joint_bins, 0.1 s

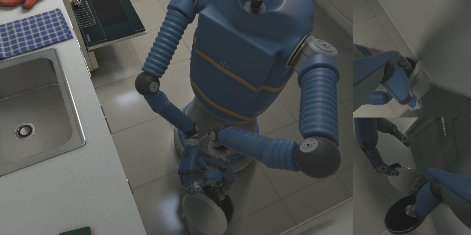R joints 64 -8 25 84 -34 76 18, 461 214 431, 16 82 -55, 95 2 31, 50, tips 26 37 198, 37 113 200, 7 113 199, -22 113 194. L joints 106 26 37 129 56 67 85, 538 262 626, 76 -6 -64, 51 -55 66, 130, tips 26 3 198, 37 -152 199, 7 -153 200, -22 -154 194. Torso joints 107. Camera 899 373 1863, -39 -33 -86, -67 75 2

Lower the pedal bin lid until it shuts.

134 132 125 140 129 130 124 83 128 128 128 128 128 128 128 128 128 128 128 128 122 127 126 131 120 132 136 216 128 128 128 128 128 128 128 128 128 128 128 128 128
